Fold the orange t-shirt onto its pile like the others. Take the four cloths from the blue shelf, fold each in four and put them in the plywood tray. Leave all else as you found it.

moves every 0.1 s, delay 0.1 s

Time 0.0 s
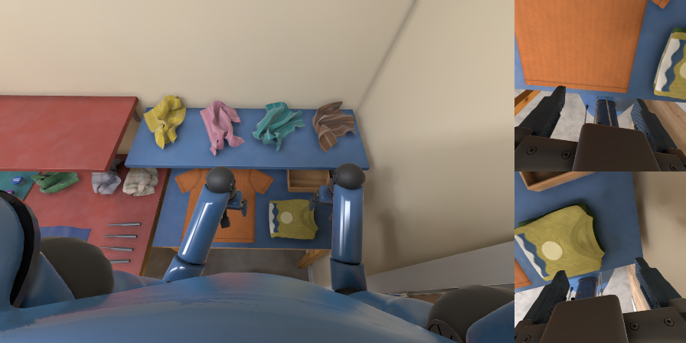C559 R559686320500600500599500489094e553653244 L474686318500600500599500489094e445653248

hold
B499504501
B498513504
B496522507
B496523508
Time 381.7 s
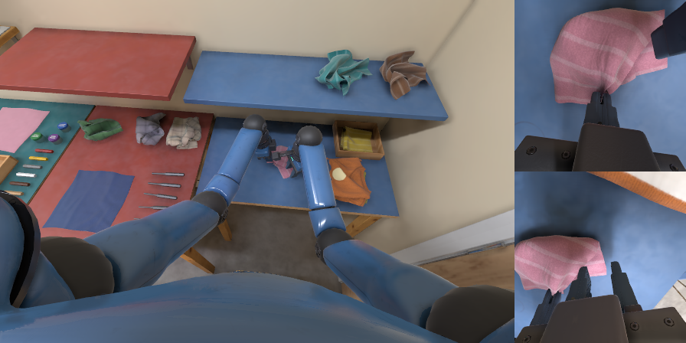C559 R531689361491599506535509407031e547643279 L511692379530595509492512401002e465636299

R490504506496500498500 L500494500503502489500
R490504506496500498500 L500494500503502488500
R491505505497500499500 L499494500502501489500
R494503503498500499500 L499497499501501494500
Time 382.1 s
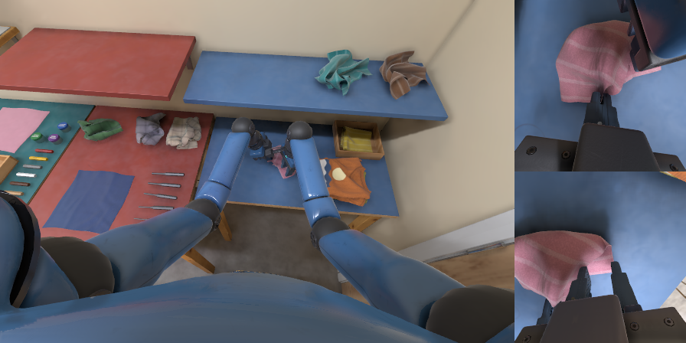C559 R527691363494600501536503407031e544639284 L511690378546588512493517402002e460639295

L500499500501500498500
hold
hold
hold
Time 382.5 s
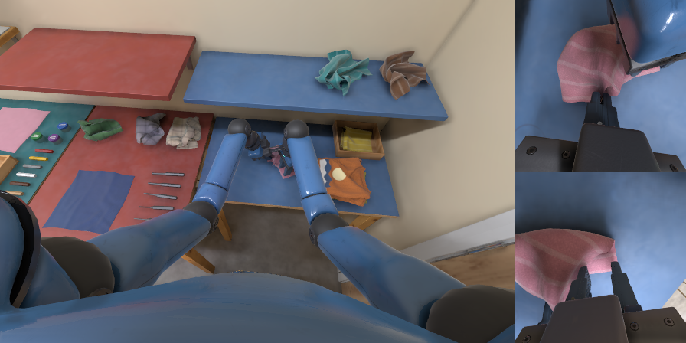C559 R526691364495600500536502407031e544639285 L511689379547587512493518402002e460639295

hold
R500502500 L500499499499501498500
R500504499 L499498500499501497500
R501505499 L499498500499501496500
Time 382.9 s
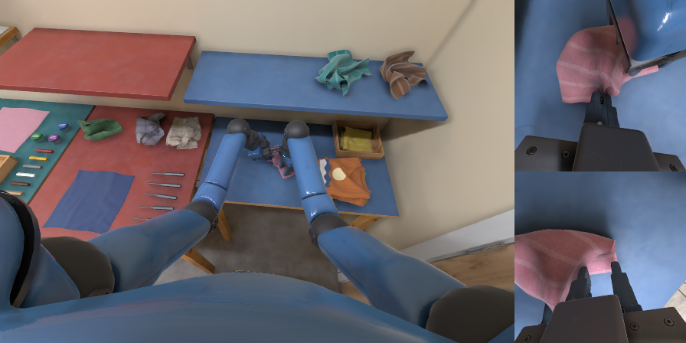C559 R526692364495600500536502407031e544639285 L511689378549586511493517402002e460639295

R501506499 L499498500499501496500
R500506499 L499497500499501496500
R500505499 L499497500499500496500
hold
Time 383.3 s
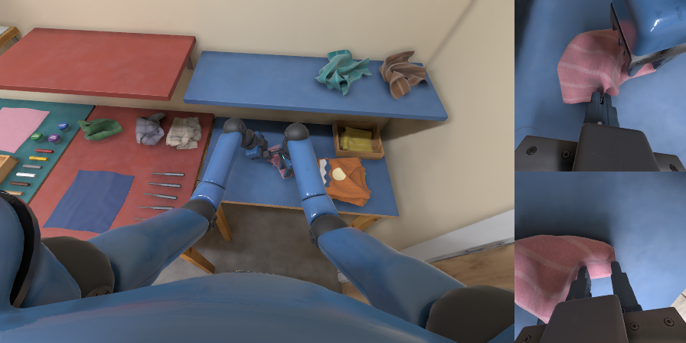C559 R526695363495600500536502407031e544639285 L511688378555583509493516401002e458639296

hold
hold
R500501500
R500502500
R500503500
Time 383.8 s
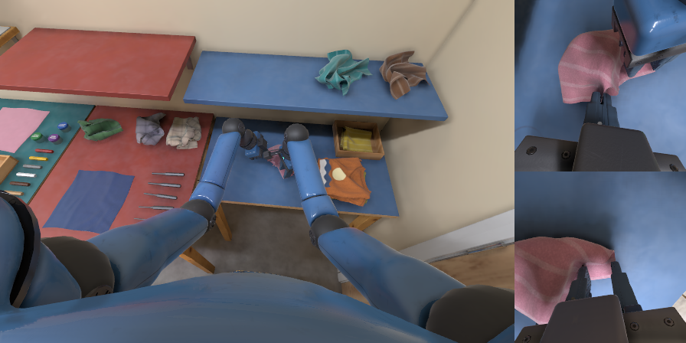C559 R527695363495600500536502407031e544639285 L511688378555583509493516401002e458639296

R500503500
R500504500
hold
hold
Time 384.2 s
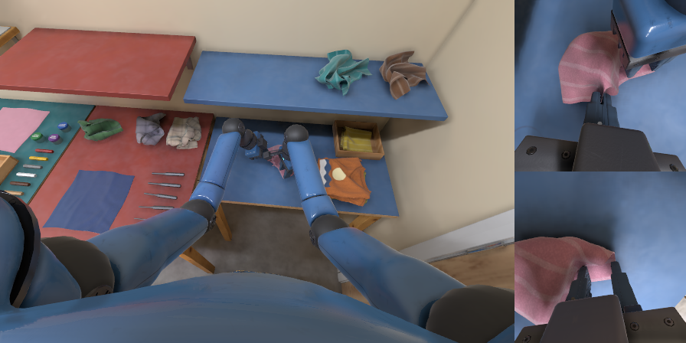C559 R527696364495600500536502407030e544639285 L511688379555583509493516401002e458639296

hold
R500504499
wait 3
R500504499500500500497
hold
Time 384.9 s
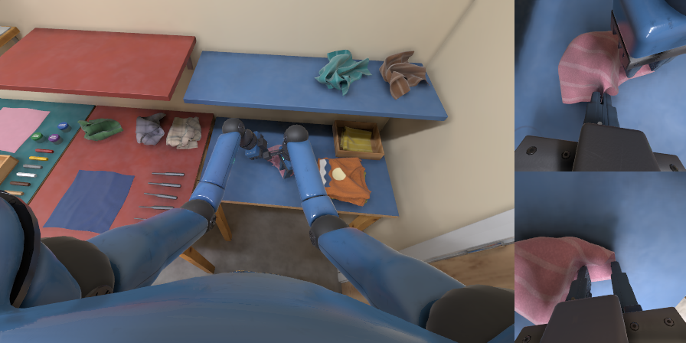C559 R527696364495600501536503407030e544639285 L511688379555583509493516401002e458639296

hold
hold
hold
R500503499
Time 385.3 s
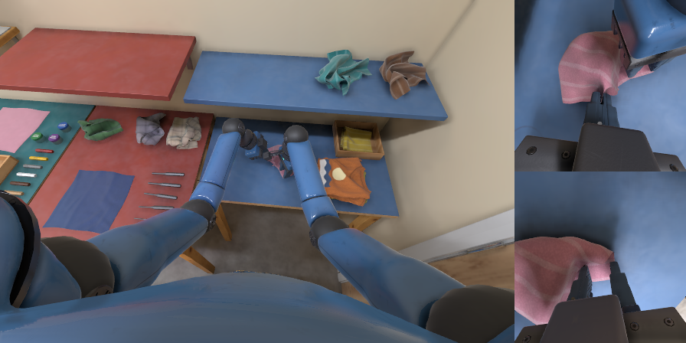C559 R527696364495600501536503407028e544639285 L511688379555583509493516401002e458639296

R500503499499500501496
hold
hold
R500504499
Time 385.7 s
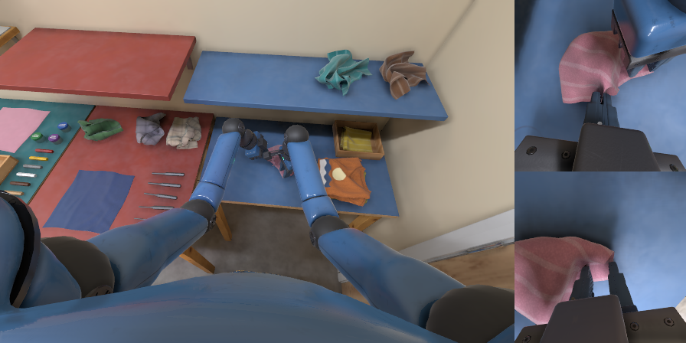C559 R526696364494600501536503407024e544639285 L511688379555583509493516401002e458639296

R500504499499500500495
hold
hold
hold
R501503499499500500496
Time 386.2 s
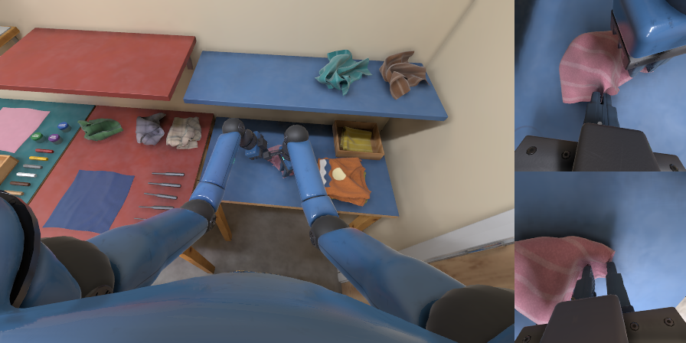C559 R526696364494600501536503407019e544639285 L511688379555583509493516401002e458639296

hold
R500504499
hold
R501504498499500500496
hold
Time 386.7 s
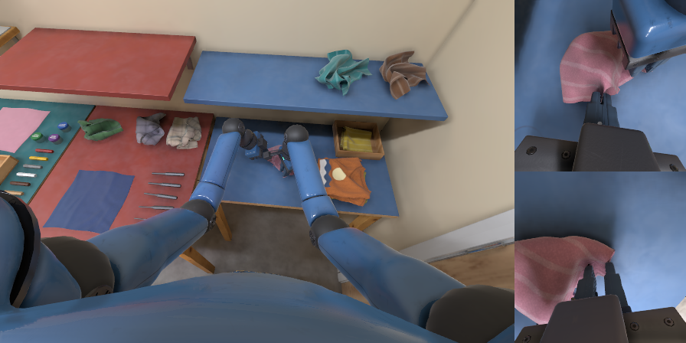C559 R526696364494600501536503407012e544639285 L511688379555583509493516401002e458639296

hold
hold
R501504498499500500497
R500504499499500500505
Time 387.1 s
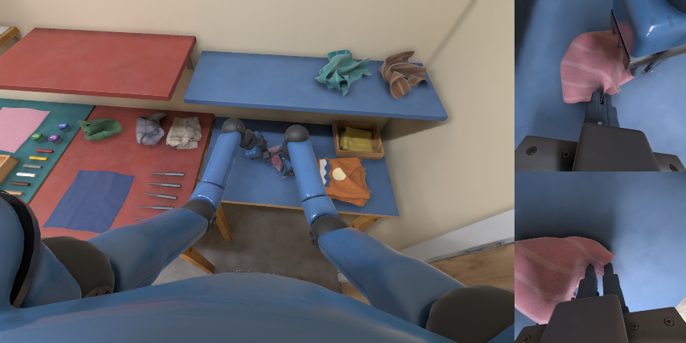C559 R527696364494600501536503407009e544639285 L511688379555583509493516401002e458639296

hold
R501504498
R501504498499500500497
hold
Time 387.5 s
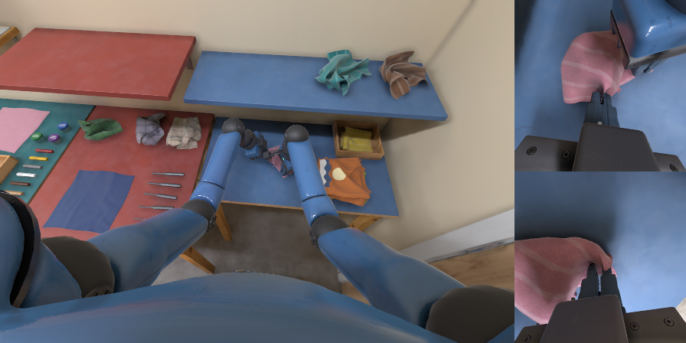C559 R527696364494600501536503407000e544639285 L511688379555583509493516401002e458639296

R500504498499500500507
hold
hold
hold
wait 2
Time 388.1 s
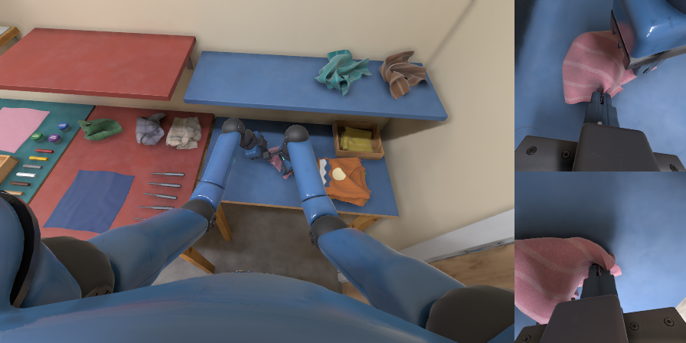C559 R526696364494600501536503407004e544639285 L511688379555583509493516401002e458639296

R500504499499500500495
hold
hold
R500503499
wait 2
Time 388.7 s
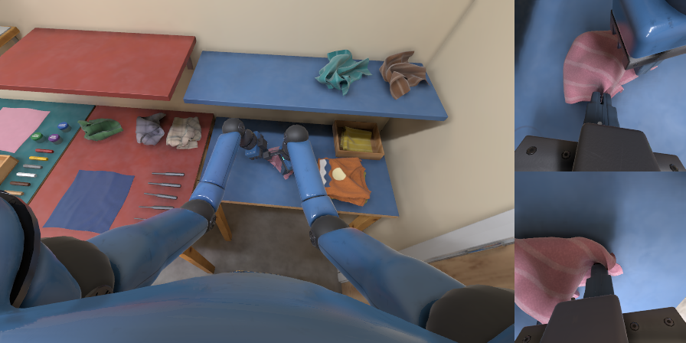C559 R526696364494600501536503407000e544639285 L511688379555583509493516401002e458639296

R501504498
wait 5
R500497499
R501495498498500500512
R501494499
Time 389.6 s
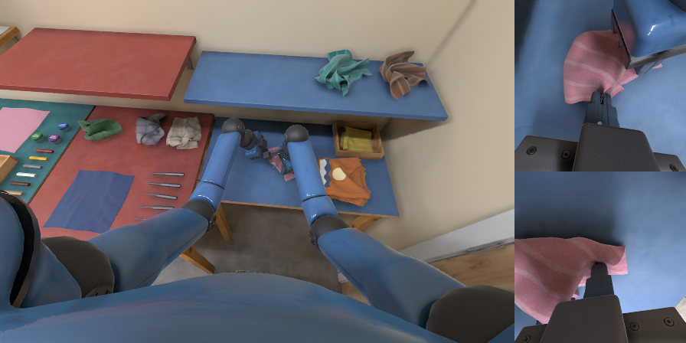C559 R526695363494600500536502407000e544639285 L511688378555583509493516401002e458639296

R501493498500500500524
R501493498
R501494497501500500536
R502496497502500501500
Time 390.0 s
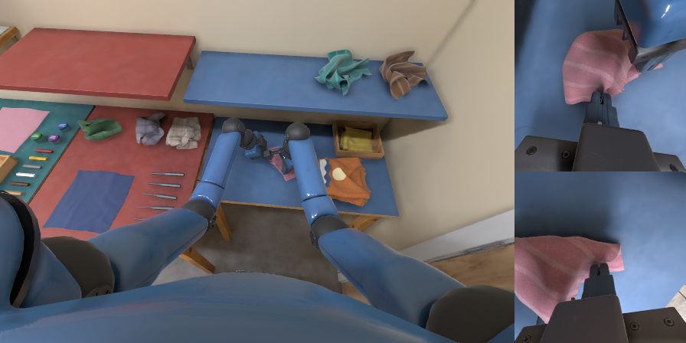C559 R527692363494600500536502407016e544640284 L511688378555583509493516401002e458639296

R503497496
hold
hold
hold
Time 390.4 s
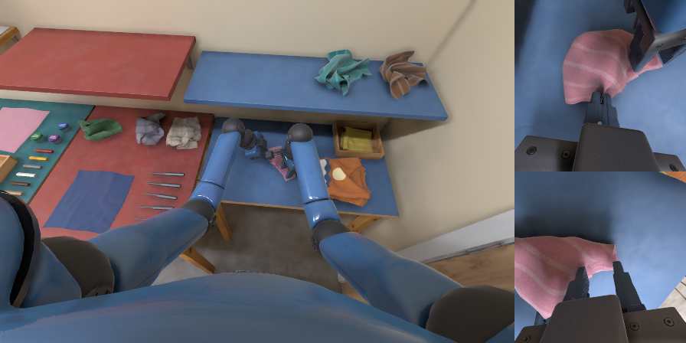C559 R528691361493600502536504407036e545641282 L511688378555583509493516401002e458639296

R498501498500498499497
R497502495499496497494
R497503494498496496500
R498503495498496497500
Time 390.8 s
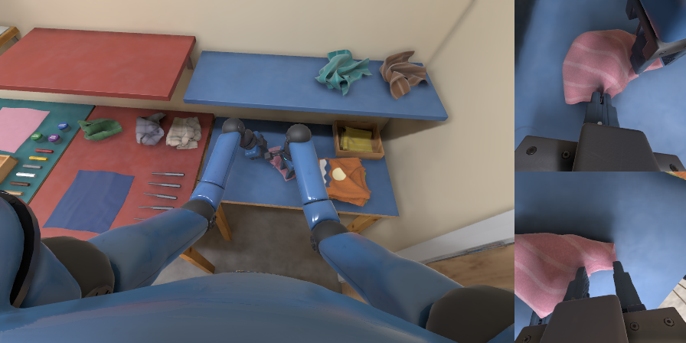C559 R527692360496600501539502408036e544641282 L511688378555583509493516401002e458639296

R499503497499497498500
R500503498
R500503498
R500503499
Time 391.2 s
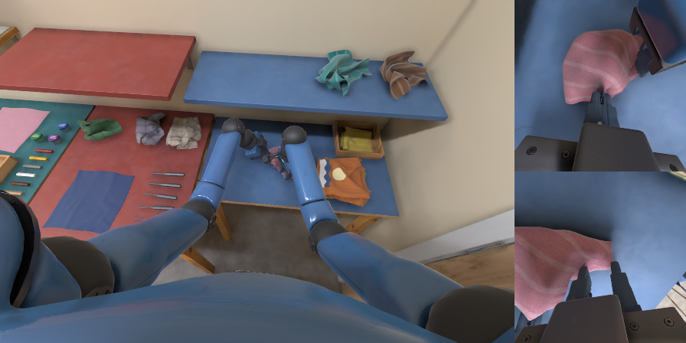C559 R527693359499600499542500409030e544641281 L511688378555583509493516401002e458639296

hold
hold
R500500500
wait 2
R500502500
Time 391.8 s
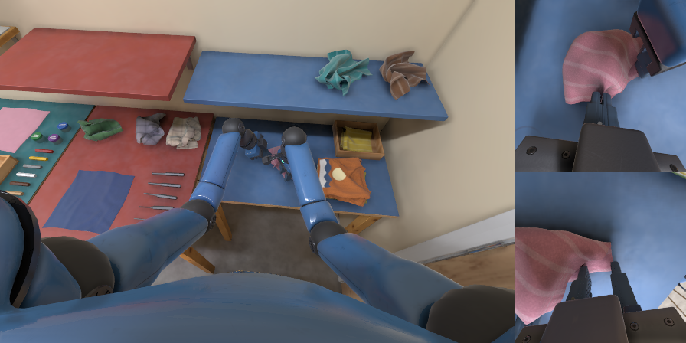C559 R527694359499600499542500409030e544641281 L511688378555583509493516401002e458639296

R500504500
R500504500
R500503500
R500503500
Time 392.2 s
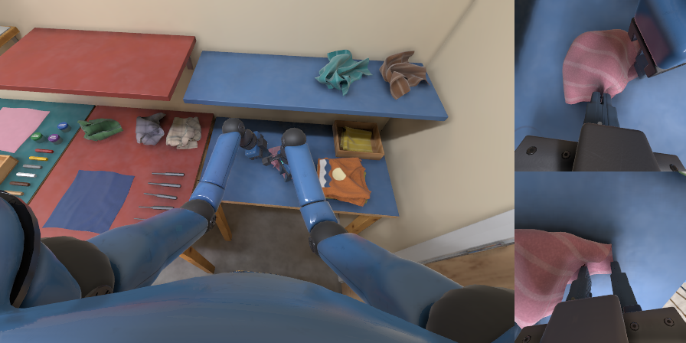C559 R527696359499600499542500409030e544641281 L511688378555583509493516401002e458639296

R500504500
R500505500
hold
R500504499
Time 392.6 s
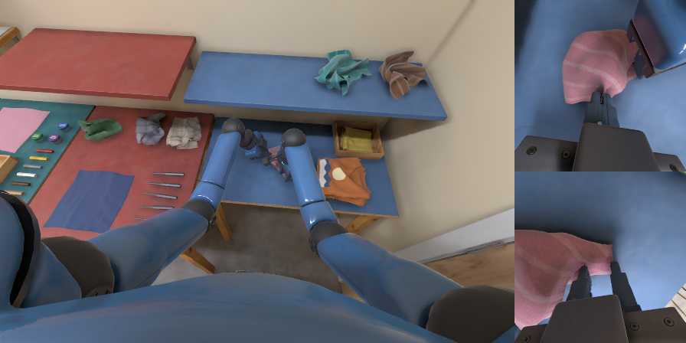C559 R527696360499600500542501409029e544641282 L511688379555583509493516402002e458639296

hold
hold
R500505499
hold
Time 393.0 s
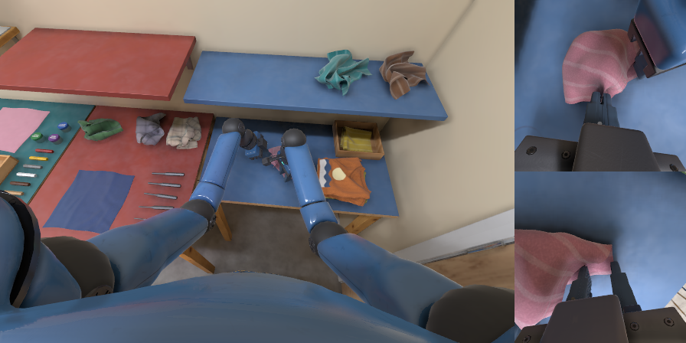C559 R527696359499600500542501409029e544641281 L511688379555583509493516401002e458639296

R500504500499500500496 L500500501
hold
R500505500
hold
hold
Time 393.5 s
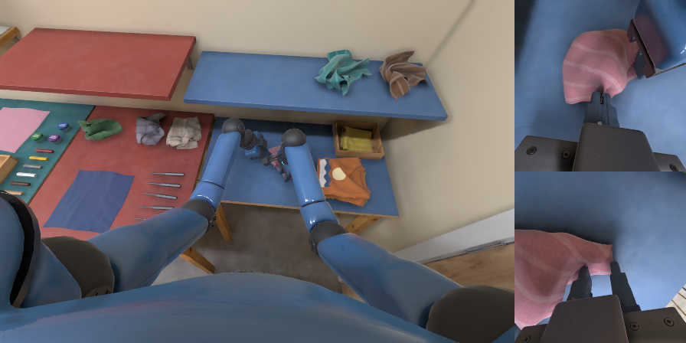C559 R527696360498600500542501409025e544641282 L511688379555583509493516401002e458639296

hold
R501504498499500500497
R501504498499500500497
R501504498498500500495
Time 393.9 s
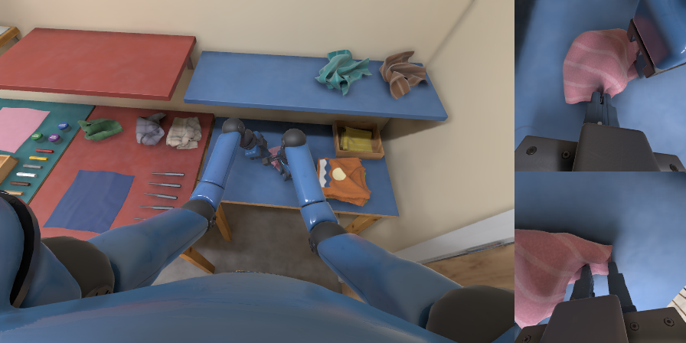C559 R527696360498600501542501409023e544641281 L511688379555583509493516401002e458639296

hold
R501505498
hold
R501504498499500500496
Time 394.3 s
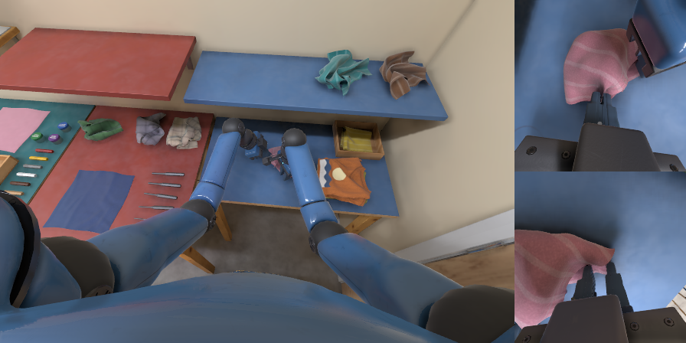C559 R527696360498600500542501409018e544641282 L511688379555583509493516401002e458639296

hold
R501504498499500499496
hold
R500505498499500500497
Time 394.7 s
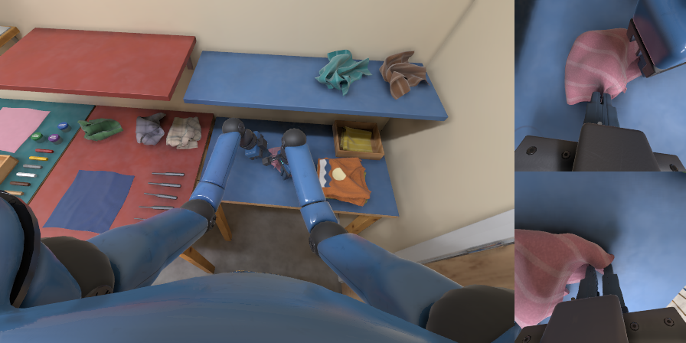C559 R527696360499600501542501409011e544641281 L511688379555583509493516401002e458639296

hold
R501504497498500500497
hold
hold
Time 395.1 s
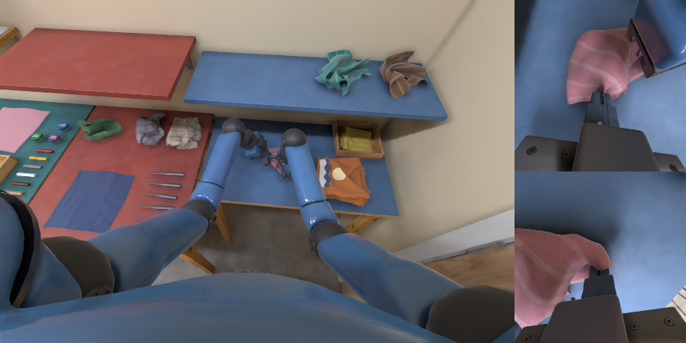C559 R527696360498600500542501409002e544641281 L511688379555583509493516401002e458639296

R501505498
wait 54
R500501498499500500507
R501497498499500500512
R502493498501497499500
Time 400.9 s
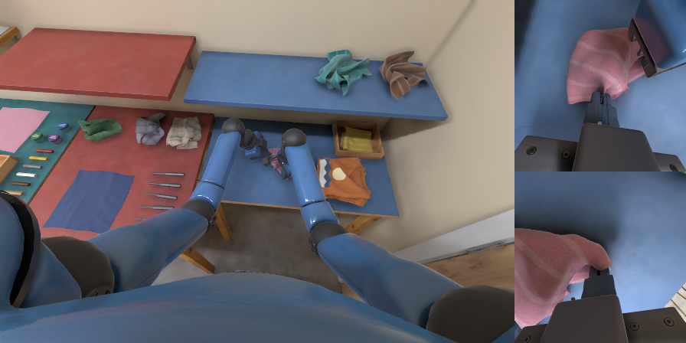C559 R527695359498600500543500410002e544641281 L511688379555583509493516401002e458639296

R502489497503494498518
R503487494504493498500
R505486493504492499506
R507487493504489497500
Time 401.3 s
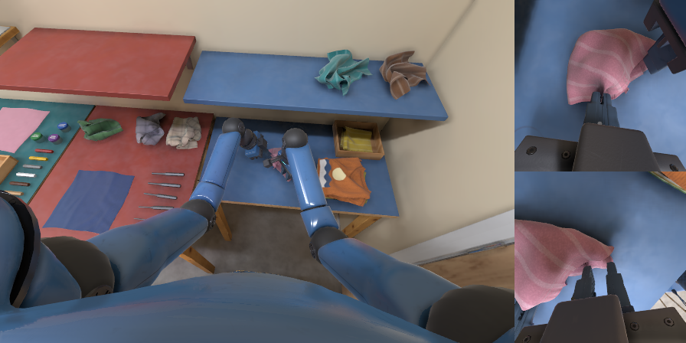C559 R528690357500600505552504415021e545644277 L511688379555583509493516401002e458639296

R508489493505487496500
R508490491505487495500 L500498499503500502500
R509490490505486495504 L499495497506500503500
R510490489506486495500 L498491493506499503500
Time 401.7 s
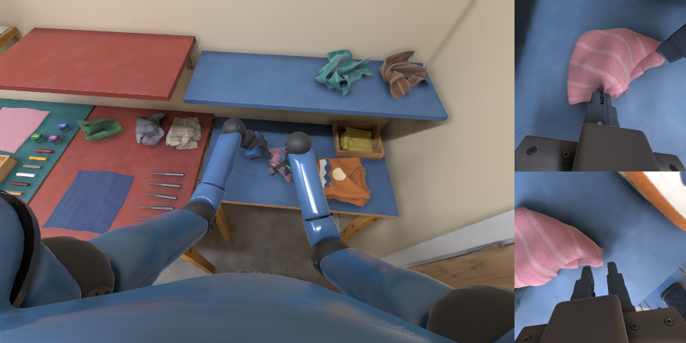C559 R532685353505599514569506428025e546647269 L510687378553584513492520402002e458641293

R511491489506486495500 L498488491506499503500
R510492489505486495500 L497486490507499503500
R509493490505487495503 L497484490507499503500
R506494491505487495500 L498483490506499504500
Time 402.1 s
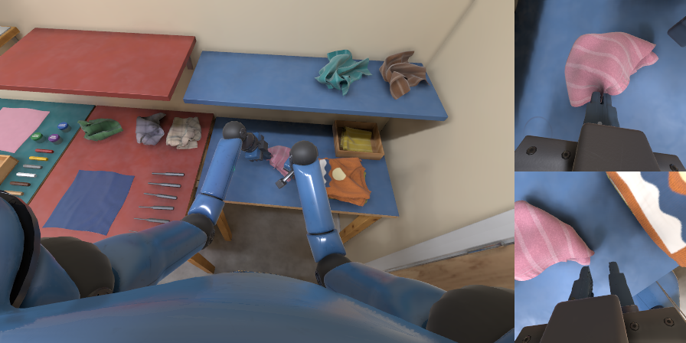C559 R536682349508597523582506442029e547649263 L509682374550584521493528404002e457644288

R504495492506487495500 L498483489506499504500
R503496492508488495500 L497483489505499504500
R501497491510490496500 L497481489504498504500
R500497491511491496500 L497479489504498505500
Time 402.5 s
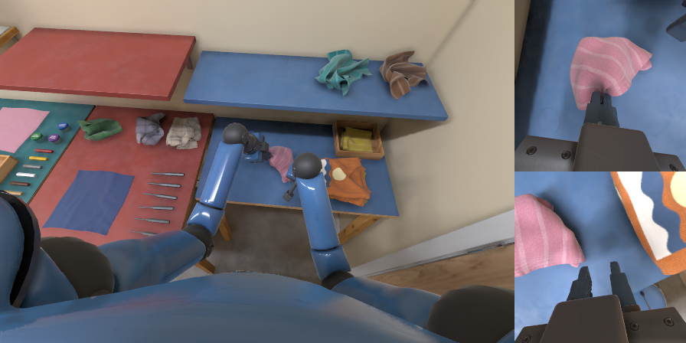C559 R538679345510592537592505461028e550652250 L508673369543585530493536407002e457647280

R501498491512491496500 L497478488505498505500
R501498491512491496500 L498477488504498505500
R500497491511491497500 L498477488504498505500
R500498492511491497500 L498476490504498505500
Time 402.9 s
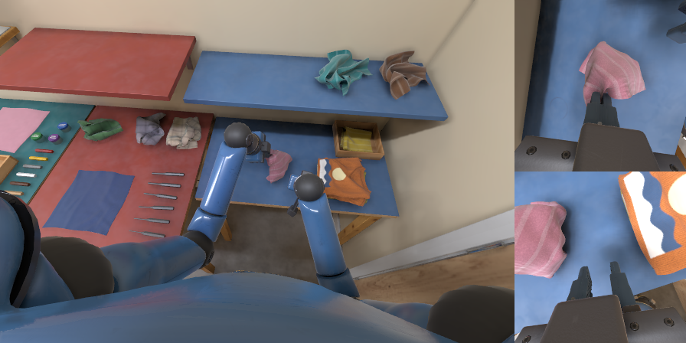C559 R538679341509585552596505474028e552653239 L507664365536586536493541409002e457648277

R500499493512491496500 L498477491504498505500
R500499494512491496500 L499477492505497504500
R500498495512491496500 L499477493506497503500
R500498496512491496500 L499477493507498503500
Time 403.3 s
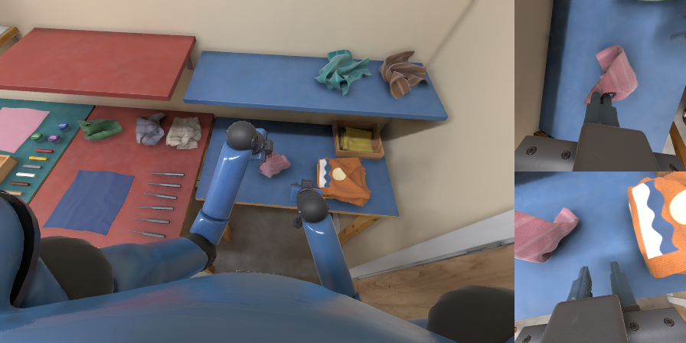C559 R538678338505572569600502490028e557652222 L506652360528585545494548413002e459648275

R500499497511491497500 L500478494507498504500
R500500499510493498500 L500478495506498504500
R500500500510496499500 L500478495506498503500
R500500500509498500500 L500478496507497503500
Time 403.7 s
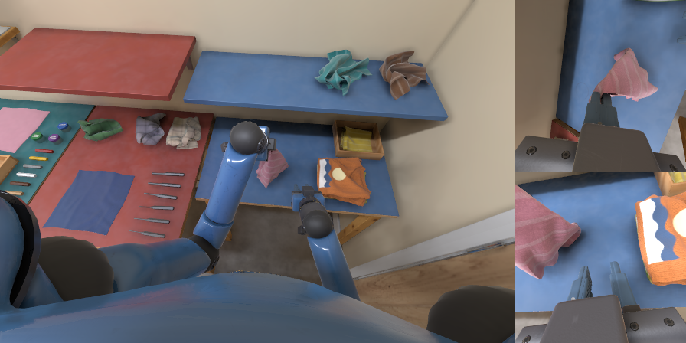C559 R538677338500561579600500500028e559650215 L506643358523582553494556417002e461648275

R500500500508498501500 L500479497506497503500
R500500499505499500500 L499487498503499502500
R500500500502500500500
L500500500
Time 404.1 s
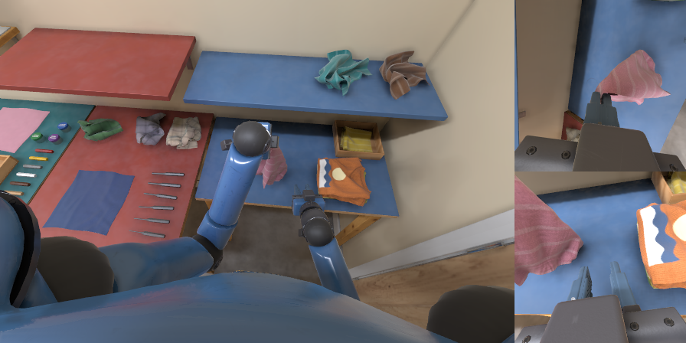C559 R538677338498553585600500502028e560649211 L506636357518579559494561421002e463647276

hold
hold
hold
hold
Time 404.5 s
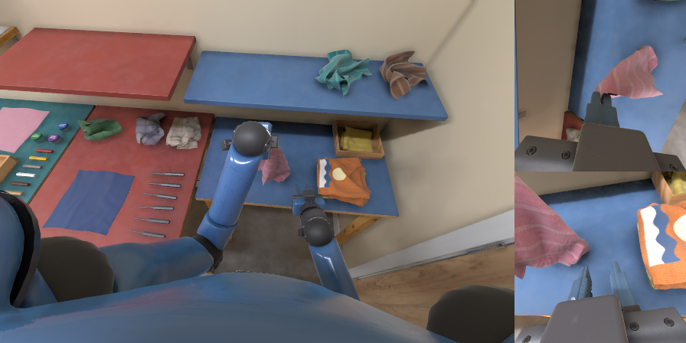C559 R538678337498553585600500502028e560649211 L506636356518579559494561421002e464647275

hold
hold
hold
hold
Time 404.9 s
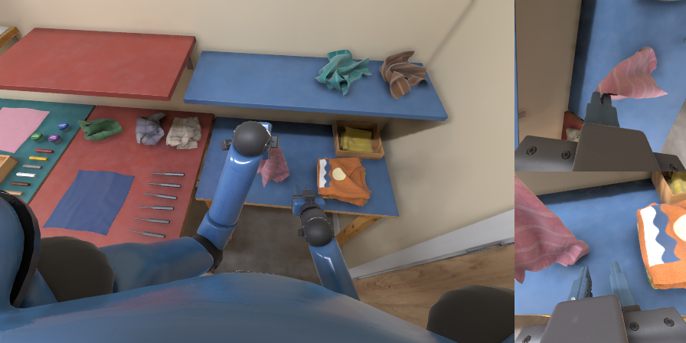C559 R538678337498553585600500502028e560649211 L506636356518579559494561421002e464647275

hold
hold
hold
hold
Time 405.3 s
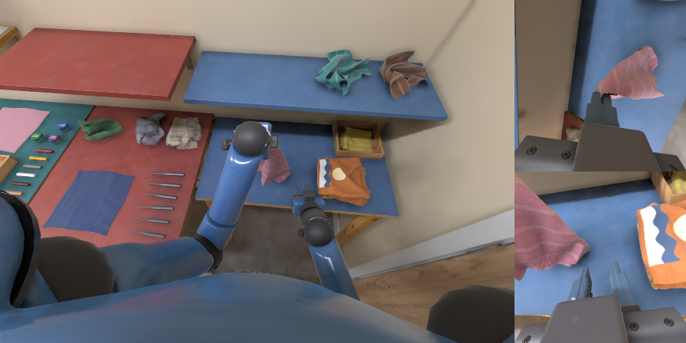C559 R538678338498553585600500502028e560649211 L506636356518579559494561421002e464647276

hold
hold
hold
hold
